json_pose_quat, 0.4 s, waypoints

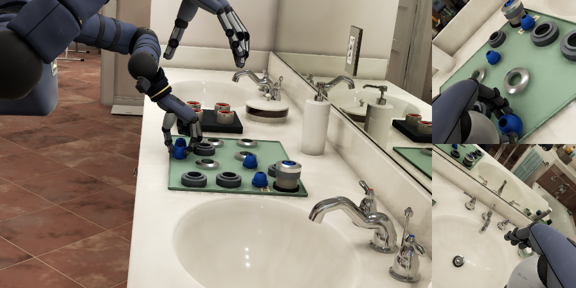R 391 -420 335, 0 0 -100, 98 -20 0, 96, tips 15 -12 123, 21 106 124, 4 106 125, -13 107 122, -28 104 102. L 429 21 30, 0 0 -100, -97 25 0, 24, tips 15 -27 124, 24 -65 125, 6 -67 125, -10 -40 65, -21 -39 59. Base. Camera 202 -1426 497, 21 93 -29, 98 -19 8
{"right": {"position": [0.391, -0.420, 0.335], "rotation": [0.002, -0.774, -0.634, 0.001], "gripper": 0.096, "thumb": [0.015, -0.012, 0.123], "index": [0.021, 0.106, 0.124], "middle": [0.004, 0.106, 0.125], "ring": [-0.013, 0.107, 0.122], "little": [-0.028, 0.104, 0.102]}, "left": {"position": [0.429, 0.021, 0.030], "rotation": [0.001, 0.612, -0.791, -0.002], "gripper": 0.024, "thumb": [0.015, -0.027, 0.124], "index": [0.024, -0.065, 0.125], "middle": [0.006, -0.067, 0.125], "ring": [-0.010, -0.040, 0.065], "little": [-0.021, -0.039, 0.059]}, "base": [0.000, 0.000, 0.000]}

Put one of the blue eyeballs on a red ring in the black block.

{"right": {"position": [0.391, -0.419, 0.335], "rotation": [0.001, -0.772, -0.636, 0.002]}, "left": {"position": [0.430, 0.031, 0.050], "rotation": [0.000, 0.616, -0.788, -0.001], "gripper": 0.009, "thumb": [0.016, -0.034, 0.123], "index": [0.024, -0.063, 0.125], "middle": [0.006, -0.061, 0.124], "ring": [-0.010, -0.040, 0.061], "little": [-0.020, -0.039, 0.056]}}
